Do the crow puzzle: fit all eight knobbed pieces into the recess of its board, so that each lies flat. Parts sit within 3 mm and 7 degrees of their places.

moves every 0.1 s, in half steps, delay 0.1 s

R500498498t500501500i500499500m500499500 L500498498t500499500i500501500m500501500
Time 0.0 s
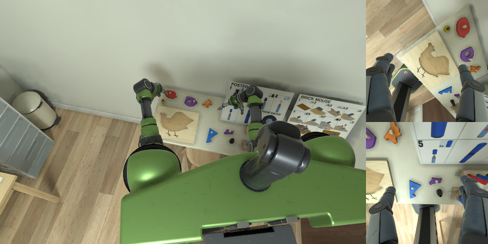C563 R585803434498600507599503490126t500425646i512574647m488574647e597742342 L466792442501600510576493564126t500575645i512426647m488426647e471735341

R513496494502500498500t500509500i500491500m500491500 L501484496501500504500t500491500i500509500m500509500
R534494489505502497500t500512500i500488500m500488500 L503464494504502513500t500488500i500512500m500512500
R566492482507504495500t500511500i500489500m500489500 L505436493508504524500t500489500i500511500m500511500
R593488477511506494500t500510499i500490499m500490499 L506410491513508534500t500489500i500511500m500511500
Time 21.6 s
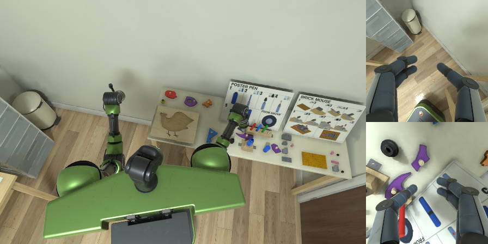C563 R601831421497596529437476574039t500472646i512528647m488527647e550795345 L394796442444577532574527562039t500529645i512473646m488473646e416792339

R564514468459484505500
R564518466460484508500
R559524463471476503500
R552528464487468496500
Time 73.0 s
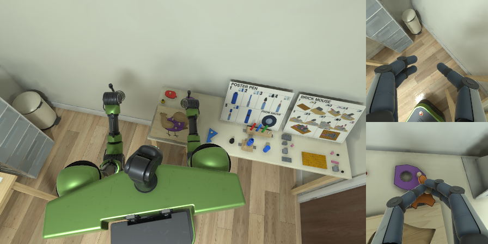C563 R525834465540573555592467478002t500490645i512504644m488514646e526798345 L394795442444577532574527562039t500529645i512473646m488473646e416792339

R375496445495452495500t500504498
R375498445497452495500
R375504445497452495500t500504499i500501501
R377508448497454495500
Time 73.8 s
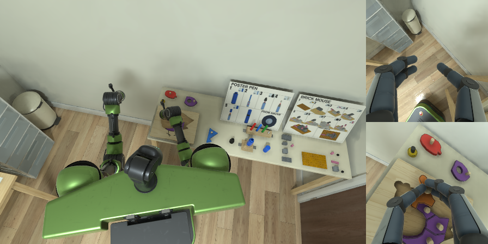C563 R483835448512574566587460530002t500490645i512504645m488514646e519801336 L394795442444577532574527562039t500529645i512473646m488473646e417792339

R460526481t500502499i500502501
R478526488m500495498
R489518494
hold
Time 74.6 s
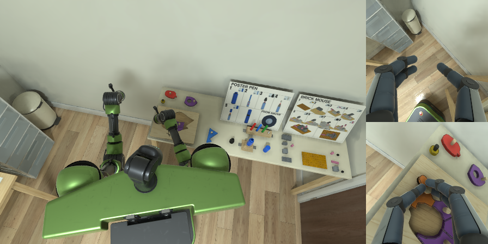C563 R473841445506575566583460538003t500490645i512505645m488514646e517801335 L394795442444577532574527562039t500529645i512473646m488473646e417792339

Rt500503499i500501500m500495499
Rt500502499i500502500m500496499
Rm500497499
Rt500501500i500502501
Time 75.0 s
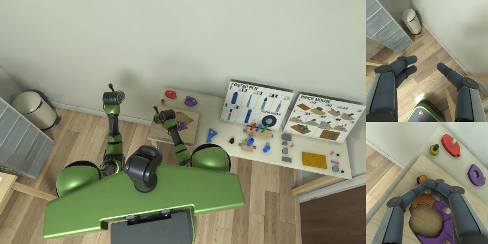C563 R473841445506575566583460538003t500490646i512505645m488514647e517801335 L394795442444577532574527562039t500529645i512473646m488473646e417792339

Rt500502499
Rt500503499m500495499
Rm500496499
hold
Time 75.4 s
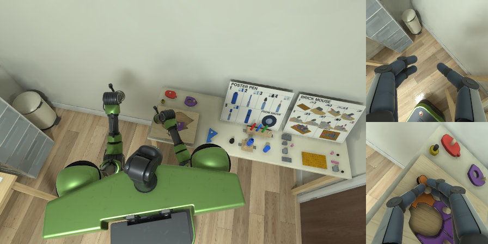C563 R473841445506575566583460538004t500489646i512507646m488514647e517801335 L394795442444577532574527562039t500529645i512473646m488473646e417792339

R502498498t500502499m500497499
hold
Rt500501500m500498499
Ri500501500
Rm500497499
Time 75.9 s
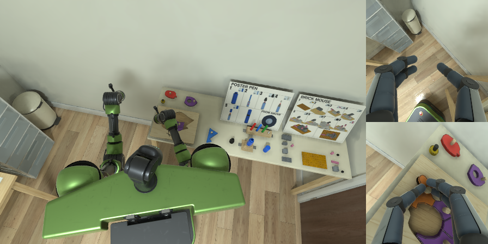C563 R473841445506575566583460538005t500489646i512507646m488514647e517801335 L394795442444577532574527562039t500529645i512473646m488473646e417792339

Rt500502499
Rm500498499
R500500498502498502500
R502500498501496504500t500502499i500499500m500497499
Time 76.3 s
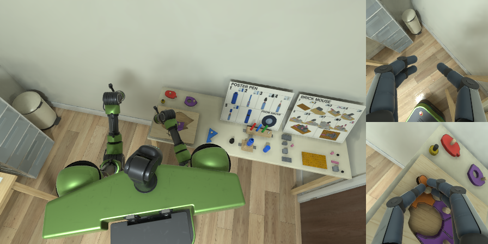C563 R473841445506575566583460538005t500489646i512508646m488514647e517801335 L394795442444577532574527562039t500529645i512473646m488473646e417792339

R503500496501494508500t500504499i500498500m500495499
R503500496500494510500t500505498i500497499m500494498
R503500496500494510500
R504500499502494511500t500503499m500495499
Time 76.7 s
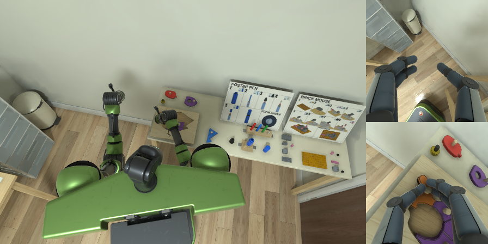C563 R473841445501575566584463540004t500490646i512507646m488514647e518801334 L394795442444577532574527562039t500529645i512473646m488473646e417792339

R502502498501494508500t500502499i500501500m500496499
R500504498t500501500
R500508498m500497499
R500510498t500501500i500501501
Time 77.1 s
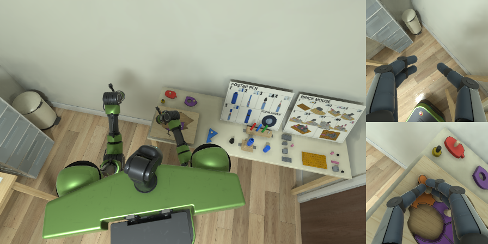C563 R474842444495574567584467543004t500490645i512506646m488514647e520801333 L394795442444577532574527562039t500529645i512473646m488473646e417792339

R500510498i500501501
R500510498
Ri500501500
R500504498m500498499
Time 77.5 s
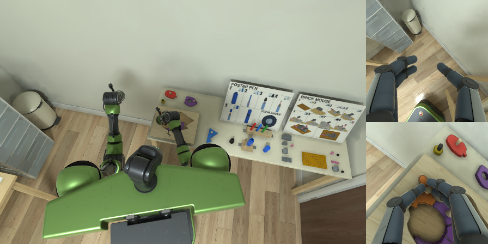C563 R474844444495574567584467543005t500489646i512508647m488514647e520801333 L394795442444577532574527562039t500529645i512473646m488473646e417792339

R500502498
R500504498
hold
hold
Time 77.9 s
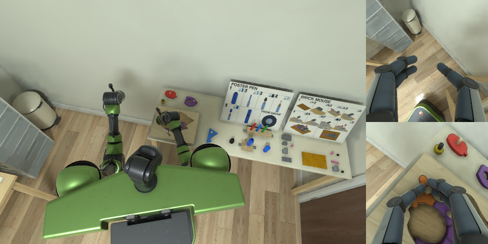C563 R474845445495574567584467543005t500489646i512508646m488515647e520801333 L394795442444577532574527562039t500529645i512473646m488473646e417792339

hold
hold
R500500500500502500500t500501500m500499500
R500500500500504500500t500499500m500499500
Rt500498500i500502500m500502500
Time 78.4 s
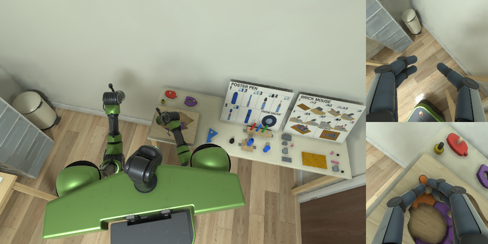C563 R473845445495574567584467542005t500490646i512508646m488515647e520801333 L394795442444577532574527562039t500529645i512473646m488473646e416792339

R502498498t500496500i500503500m500503500
R504484501500498500500t500495500i500505500m500504500
R512466504500496500500t500489500i500509500m500508500
R533452520t500483500i500517501m500514500
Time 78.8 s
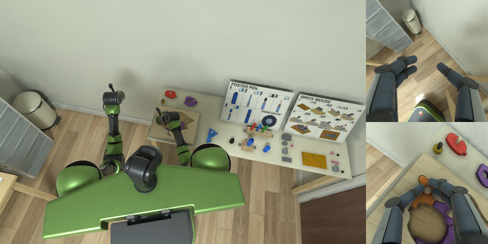C563 R474844445496575566584467542012t500486646i512512646m488518647e520801333 L394796442444577532574527562039t500529645i512473646m488473646e416792339

R559448536500500500500t500487500i500515500m500510499
R587456553500502502500i500510500m500505499
R605466564500504502500
R614480569499504504500m500499500
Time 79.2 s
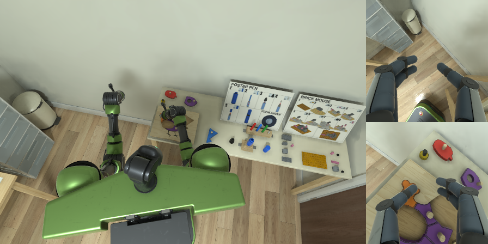C563 R484836451495574567585468542039t500471646i512527647m488528646e521800337 L394795442444577533574527562039t500529645i512473646m488473646e416792339

R618488572
R618494572499504504500
R618498572
R616504570498504502500
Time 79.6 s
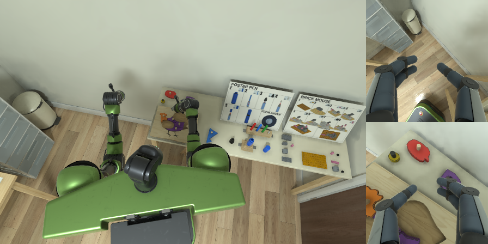C563 R504834464495575566586470541040t500471646i512528647m488528646e526797346 L394795442444577532574527562039t500529645i512473646m488473646e416792339

R612508569498504502500
R600512561500504502500
R583516550500504502500
R561518534
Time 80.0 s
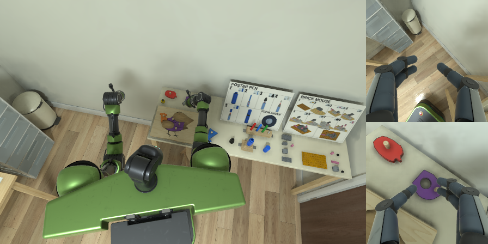C563 R523836475495575566587472540040t500471646i512528647m488528646e532791358 L394795442444577532574527562039t500529645i512473646m488473646e416792339

R543518523
R523512510
R510504504
hold
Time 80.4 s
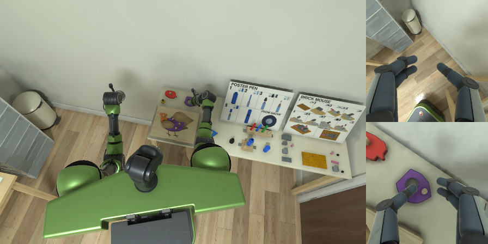C563 R530839479495575565588472539040t500471646i512528647m488528646e536787364 L394795442444577532574527562039t500529645i512473646m488473646e417792339

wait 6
R498498498
hold
hold
R496510497t500505500i500495500m500495500
R497522495
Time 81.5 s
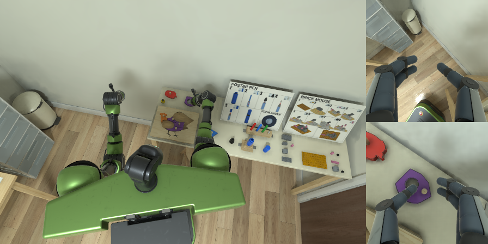C563 R530839480495575565588472539040t500471646i512528647m488527646e536787364 L394795442444577532574527562039t500529645i512473646m488473646e416792339

R497528495t500505500i500495500m500495500
R499528496t500505500i500495500m500495500
R498522498t500505500i500495500m500495500
R498516498t500505500i500495500m500495500
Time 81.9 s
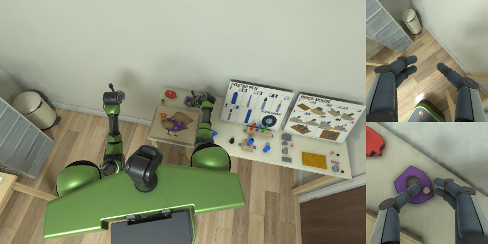C563 R530844479495575565588472539027t500478646i512521647m488521646e536787364 L394795442444577532574527562039t500529645i512473646m488473646e416792339

R498508498t500505500i500495500m500495500
Rt500505500i500495500m500495500
R500500498500498500500t500505500i500495500m500495500
R500498498t500505500i500495500m500495500
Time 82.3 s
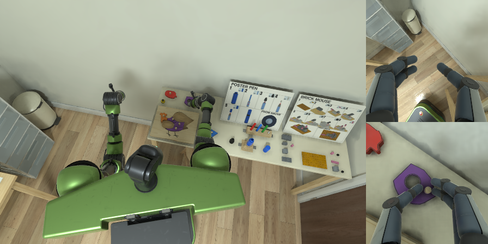C563 R530846479495575565588472539015t500484646i512515647m488515647e536786364 L394795442444577532574527562039t500529645i512473646m488473646e416792339

Rt500504500i500495500m500495500
Rt500504499i500497499m500497499
Rt500506497i500496498m500496498
Rt500508496i500495498m500494497
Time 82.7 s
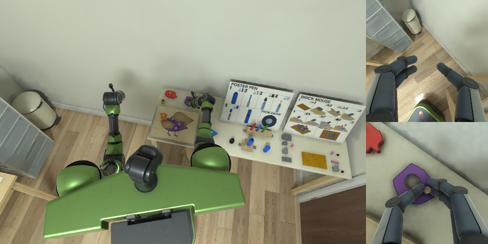C563 R530846479495576565587472540007t500487646i512510646m488513647e536786365 L394795442444577532574527562039t500529645i512473646m488473646e416792339

R498492498
R498486498m500492497
R498476498
R498468498
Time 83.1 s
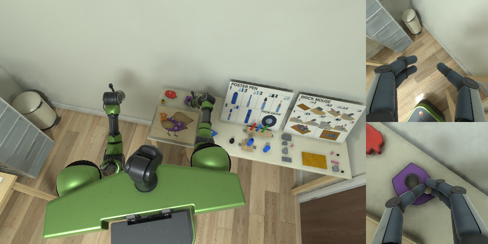C563 R530845479495576565587472540003t500490644i512506645m488513646e536786365 L394795442444577532574527562039t500529645i512473646m488473646e416792339

R500464498t500505498
R501468496
R500478498
hold
